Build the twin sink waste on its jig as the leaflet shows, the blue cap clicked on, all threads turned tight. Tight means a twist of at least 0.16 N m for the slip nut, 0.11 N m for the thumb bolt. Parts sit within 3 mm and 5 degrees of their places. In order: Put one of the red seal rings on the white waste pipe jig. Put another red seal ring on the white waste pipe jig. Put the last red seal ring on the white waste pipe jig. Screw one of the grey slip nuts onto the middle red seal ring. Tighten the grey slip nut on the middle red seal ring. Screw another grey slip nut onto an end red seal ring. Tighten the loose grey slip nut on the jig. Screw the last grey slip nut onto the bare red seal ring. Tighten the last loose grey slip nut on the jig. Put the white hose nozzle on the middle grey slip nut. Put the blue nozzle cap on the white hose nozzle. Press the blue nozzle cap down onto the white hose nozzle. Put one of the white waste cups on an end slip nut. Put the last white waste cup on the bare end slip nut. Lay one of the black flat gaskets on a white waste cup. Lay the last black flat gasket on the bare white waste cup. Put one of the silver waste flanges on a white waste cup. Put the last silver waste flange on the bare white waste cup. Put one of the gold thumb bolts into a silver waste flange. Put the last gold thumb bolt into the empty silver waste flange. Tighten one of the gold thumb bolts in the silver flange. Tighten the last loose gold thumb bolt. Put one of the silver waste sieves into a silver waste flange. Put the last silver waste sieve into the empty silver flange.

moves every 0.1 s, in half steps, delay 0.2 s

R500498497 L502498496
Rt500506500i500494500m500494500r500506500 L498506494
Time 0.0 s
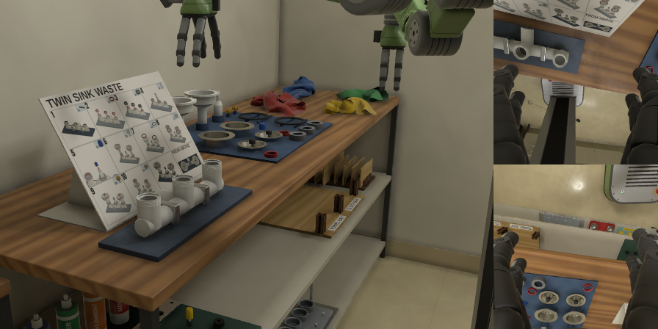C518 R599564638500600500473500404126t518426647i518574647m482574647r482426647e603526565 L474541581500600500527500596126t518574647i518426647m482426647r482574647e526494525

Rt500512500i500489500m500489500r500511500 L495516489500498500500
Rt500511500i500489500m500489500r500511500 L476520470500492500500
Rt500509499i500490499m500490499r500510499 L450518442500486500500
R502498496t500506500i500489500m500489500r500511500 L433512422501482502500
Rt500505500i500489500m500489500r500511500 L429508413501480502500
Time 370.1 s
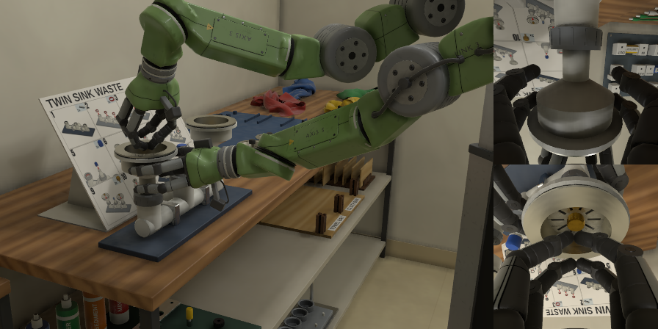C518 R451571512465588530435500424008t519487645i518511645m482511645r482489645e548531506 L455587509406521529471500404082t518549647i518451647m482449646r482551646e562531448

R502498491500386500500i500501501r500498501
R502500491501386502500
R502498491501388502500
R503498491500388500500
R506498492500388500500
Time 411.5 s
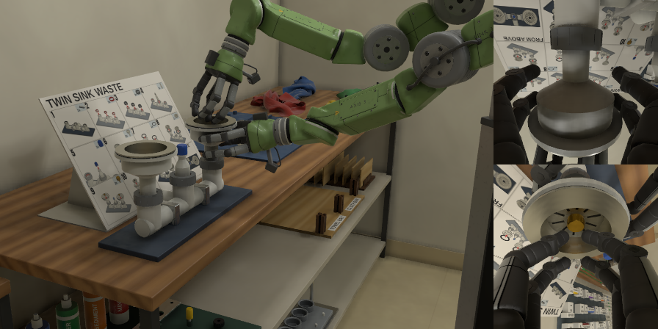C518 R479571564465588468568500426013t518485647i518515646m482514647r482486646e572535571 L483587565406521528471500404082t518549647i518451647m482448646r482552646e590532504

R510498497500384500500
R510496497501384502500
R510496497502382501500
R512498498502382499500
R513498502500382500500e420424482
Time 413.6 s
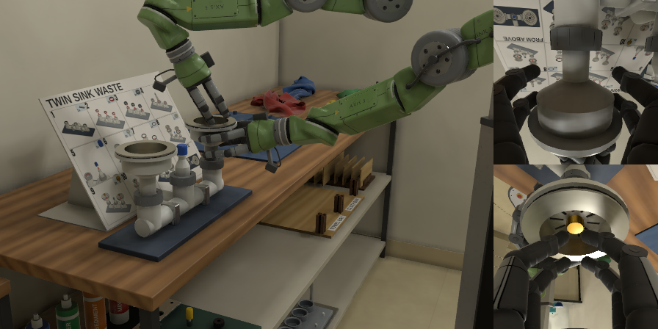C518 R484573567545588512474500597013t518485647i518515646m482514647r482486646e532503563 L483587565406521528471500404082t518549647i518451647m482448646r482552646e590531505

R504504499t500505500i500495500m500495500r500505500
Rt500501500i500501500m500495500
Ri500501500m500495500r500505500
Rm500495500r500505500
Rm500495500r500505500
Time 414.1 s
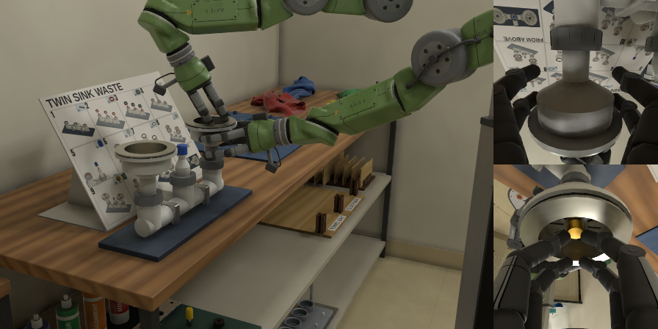C518 R484574567545588512474500597012t518487647i518514647m482510647r482490647e532504563 L483587565406521528471500404082t518549647i518451647m482448646r482552646e590531505

Rt500502499i500498499m500499499r500501499
Rt500507497i500491497m500492496r500507496
R504500499500502500500i500490497r500508496
R504500499500508500500i500491497
R505502496500520500500t501505499i500492497m500492497r500508497
R505502496500542500500t501506498i500490496m500491496r500509496
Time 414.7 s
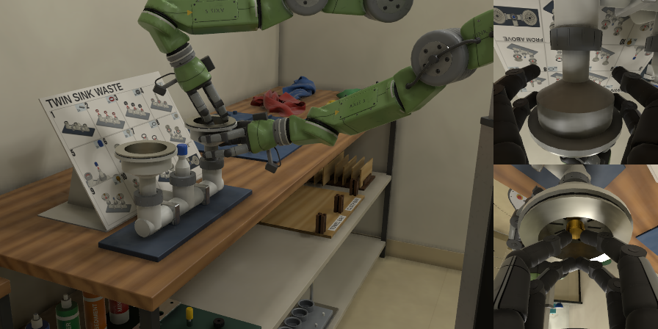C518 R484574567545588512475500597007t518490645i518512646m482506646r482493646e532504563 L483587565406521528471500404082t518549647i518451647m482448646r482552646e590531505

R505502494500564500500i500489496m500489495r500510496
R502502493500588500500t501507497i500487495m500488494r500512495
R502502493500606500500t500508497i500486494m500487494r500513494e525540541
R502502493498614501500t500509496i500485493m500486493r500514493e543544539
R500502494498616501500i500484493m500485492r500515492e560556532
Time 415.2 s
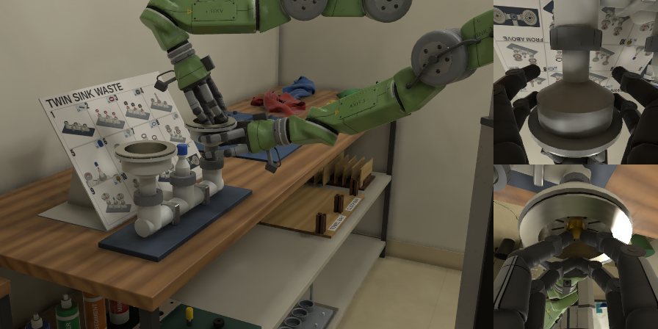C518 R484574565544589486531500595006t518491646i518513646m482505646r482494646e534510571 L483587565406521528471500404082t518549647i518451647m482449646r482552646e590531505

R498502494499616498500t501510495i500482492m500483491r500516491
R498502494499616498500t501511495i500481492m500482491r500517491
R496502495498616501500t501512494i500480490m500481489r500518490
R497502497498616501500t501513494i500479490m500480489r500519490
R496502499498612501500t501514493i500477489m500479488r500520489
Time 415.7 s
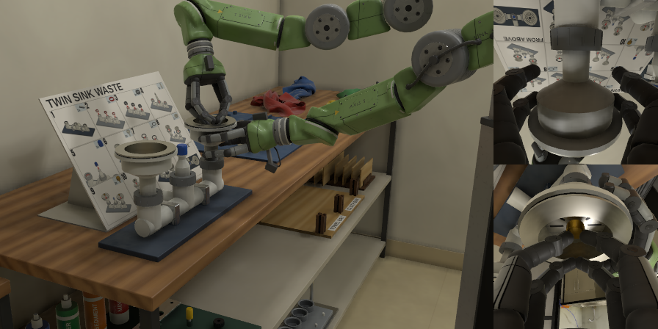C518 R482574563513589456596500529006t518491646i518513646m482505646r482494645e549526575 L483587565406521528471500404082t518549647i518451647m482448646r482552646e590531504

R496502501498608501500t501515493i500476488m500478487r500522488
R497502503498610501500t500516492i500475487m500477486r500523487
R497502503498614501500i500474486m500476485r500524486
R499502504498616501500t500517491i500473485m500475485r500525485
R500502506498616501500t501518490i500471484m500474484r500526484
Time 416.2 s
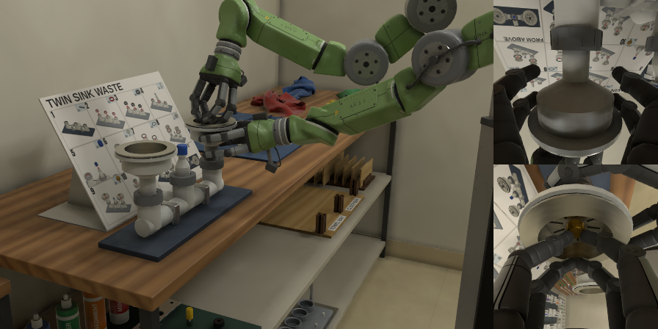C518 R479574564465589470566501425006t518491646i518513646m482505645r482495645e574544569 L483587565406521528471499404082t518549647i518451647m482448646r482552646e590531504

R502502506499616502500t501519490m500473483r500527483
R502502506501616502500t501519489i500469482m500472482r500528482
R504502505500616500500t501520489i500468482m500471481r500529482
R506502507500616500500t501521488i500467480m500470480r500530480
R507502504501618502500t501522488i500466480m500469479r500531480
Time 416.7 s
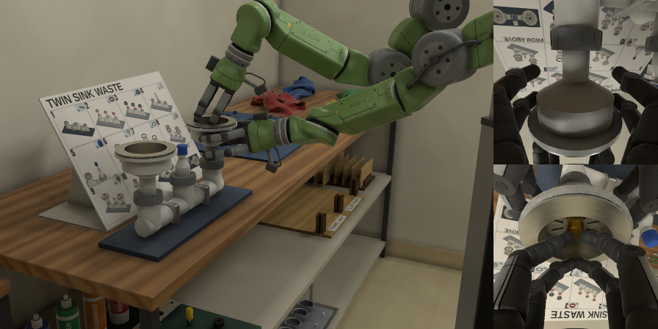C518 R478574567456588516466500406006t518491645i518513646m482505645r482495645e576546564 L483587565406521528471499404082t518549647i518451647m482448646r482552646e590531505

R507502504501618502500t501522487i500465479m500468478r500532479
R509502503500616500500t501523486i500464477m500467476r500533477e415456473
R511502501500616500500
R510502499500616500500t500525485i500462475m500465474r500534475
R510502497500616500500
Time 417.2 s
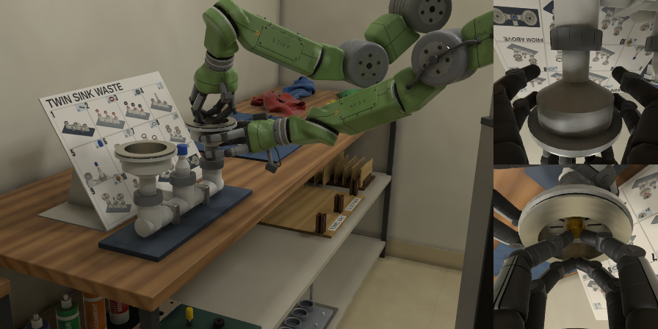C518 R481574569493588546401500485006t518491645i518513646m482505645r482495645e556536557 L483587565406521528471499404082t518549647i518451647m482448646r482552646e590530505

R510502497500604500500t501526483i500460473m500463472r500536473
R510502497500588500500t501527483
R510500497500556500500t501522487i500466479m500470479r500530480
R506498498t501508495i500483492m500489493r500511493
R504492499t501495500i500500499m500508500r500492500
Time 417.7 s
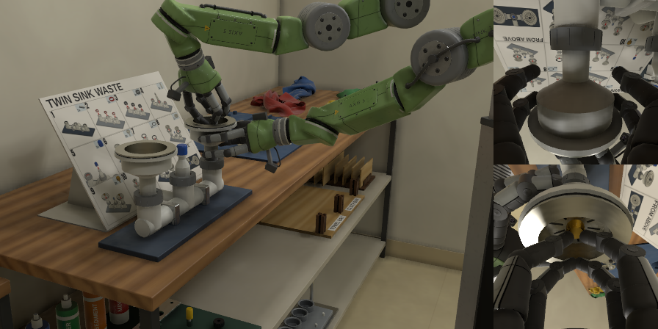C518 R483574568533588533429500570006t518491645i518513646m482504645r482495645e539518558 L483587565406521528471500404082t518549647i518451647m482448646r482552646e590531505

R504484499t500493501i500504500m500512501r500489501
R504482499501482502500t500492502i500505501r500490502
R502484499500460500500t500495502
R500490500502434499500t500499501
R498494501502410499500t500502500i500498500m500500501r500501501e560534490 Le498502501
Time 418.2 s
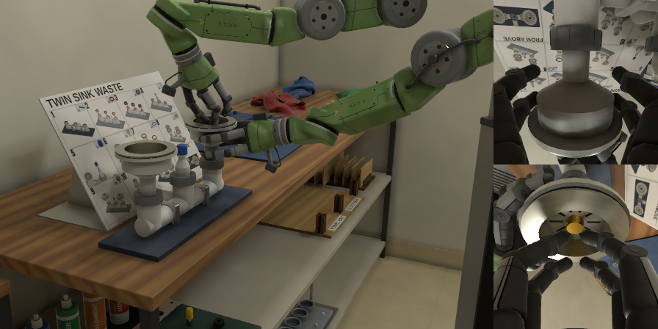C518 R483572568531589535425500566016t518483646i518516646m482515646r482485646e542517558 L483587565406521528471500404082t518549647i518451647m482448646r482552646e590531505

R498498501500396500500t500505499i500494498m500495499r500505499
R496498501500388500500t500502500i500498500m500499500r500501500
R496498499502386499500m500499500
R495498497502386501500
R497500497501386502500
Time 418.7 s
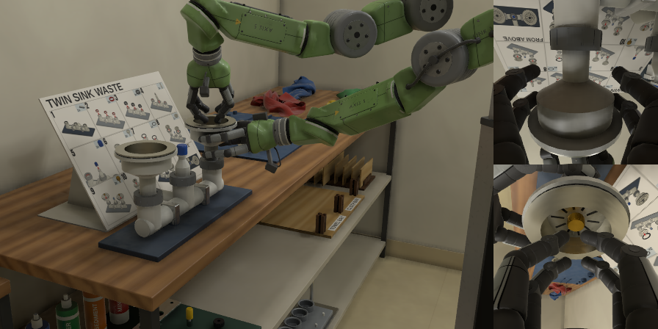C518 R481571569492588546402500482011t518486647i518513646m482514646r482487646e563529558 L483587565406521528471500404082t518549647i518451647m482448646r482552646e590531505

R496500495500384500500
R498498492500384500500
R498498492500384500500
R500498492501384502500
R502498491501384502500
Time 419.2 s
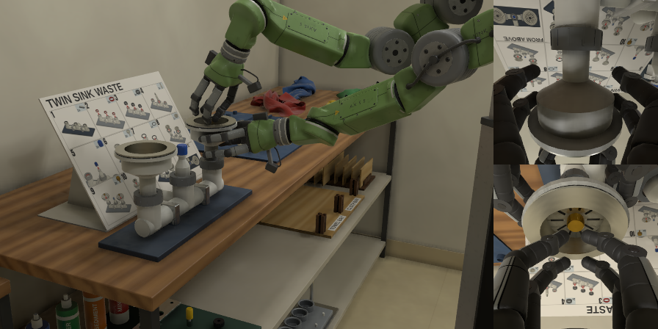C518 R478571567456589514470500405013t518486647i518514647m482515646r482485646e581535565 L483587565406521528471500404082t518549647i518451647m482448646r482552646e590531505

R503498491500388500500
R504498493500392500500e446502520
R506498492500390500500e426508526 Le501504498
R508498493500386500500e416484527
R509496495500384500500e410458527
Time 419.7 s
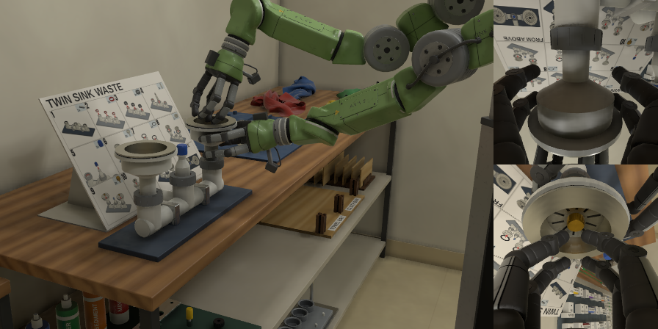C518 R479572564465588469567500426013t518486647i518514647m482514646r482485646e572535571 L483587565406521528471500404082t518549647i518451647m482448646r482552646e590532504

R510498497500384500500e408438521 Le497498503
R510498497501382502500
R510498499501382502500
R510498499502384499500
R511498501502382499500e417422481 Le498502501
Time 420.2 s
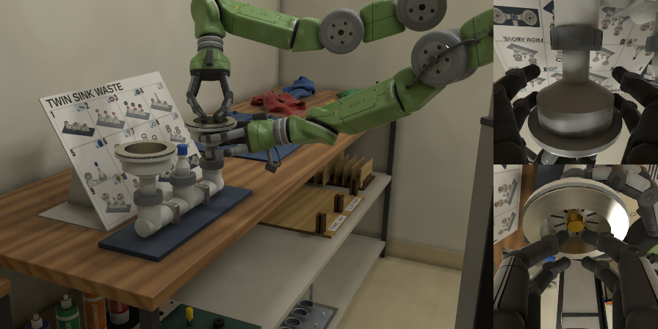C518 R482571563511588454597500525013t518486647i518514647m482514646r482485646e548518575 L483587565406521528471500404082t518549647i518451647m482448646r482552646e590531504

R511498503500382500500e433450470
R509498503500384500500e449468463
R507498504501394502500e469474459 Le498502501
R506500507501406502500e487486462
R506500505500428500500e495496470
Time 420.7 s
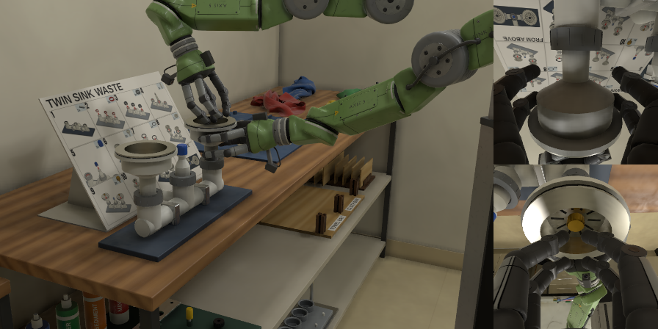C518 R484571565546588488524500597013t518486647i518514647m482514646r482485646e532504568 L483587565406521528471500404082t518549647i518451647m482448646r482552646e591531504

R503502503500450500500
R502502501501470502500
hold
hold
hold
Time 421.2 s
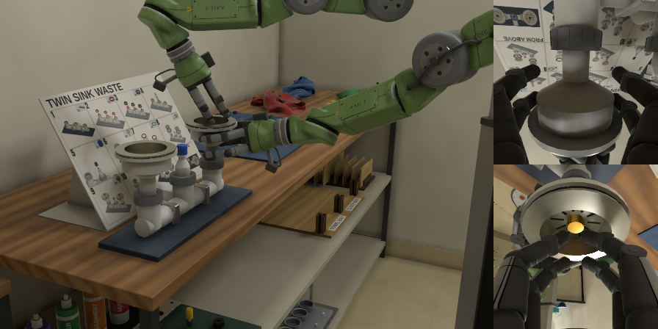C518 R484572566545589512474500597013t518486647i518514647m482514646r482485646e533504563 L483587565406521528471500404082t518549647i518451647m482448646r482552646e590531504

hold
R502502499
R502508499
R502510499
R504508501t500504500i500497500m500498500r500502500
Rt500506500i500495500m500495500r500505500
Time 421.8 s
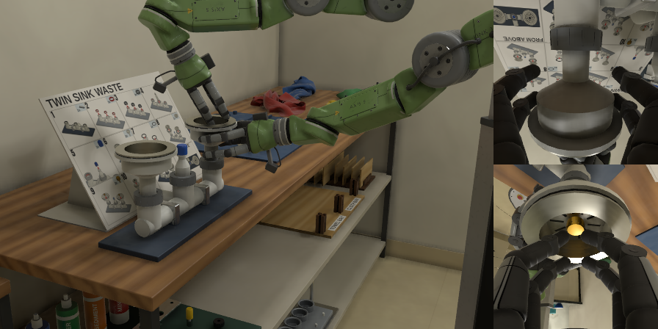C518 R484574567545589512474500597013t518486647i518514647m482514646r482485646e532505563 L483587565406521528471500404082t518549647i518451647m482448646r482552646e590531504

R504502499t500501499i500500499
R504502499t500500499i500500499m500496500r500505500
Rm500495500r500505500
Rr500505500
Ri500501500m500495500r500505500
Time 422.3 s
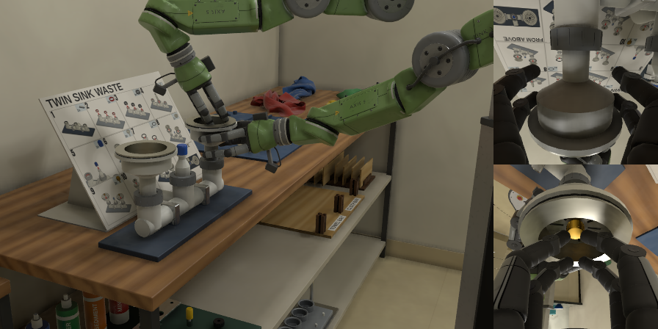C518 R484574567545589512474500597011t518486647i518514646m482509646r482491646e532506563 L483587565406521528471500404082t518549647i518451647m482448646r482552646e590531504

Rt500507497i500492497m500493496r500508496
Rm500493496
R504500499501508498500i500491497m500493496
R503500497499520498500t500505499i500491497m500492496r500508496
R503500497500542500500i500490497m500490496r500509496
R505502494500564500500t500507498i500489496m500489495r500511495
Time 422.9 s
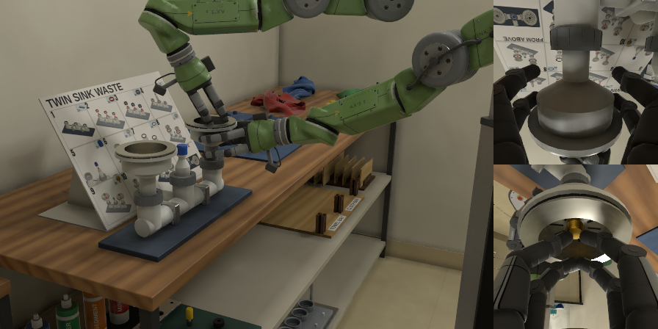C518 R484574566546588510478500598007t518490645i518512646m482506646r482494646e532505564 L483587565406521528471500404082t518549647i518451647m482449646r482552646e590531504

R505502494500588500500t501507497i500487495m500488495r500512495
R504502493500606500500t501508496i500486494m500487494r500513494
R502502493500614500500t501509496i500485493m500486493r500514493
R500502494500616500500t500510496i500483493m500484492r500515492
R498502494498616501500t500511495i500482492m500483491r500517491
